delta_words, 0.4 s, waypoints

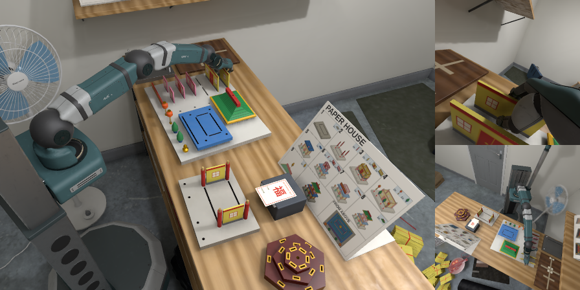R 30 866 1325, -13 93 34, 91 -2 42, 16, tips 15 31 124, 24 62 125, 6 62 125. Base. Camera 928, 1 72 70, 100 -1 0

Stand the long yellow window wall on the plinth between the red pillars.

R down 3 tipaway 0 close 7t500506500i500495500m500495500
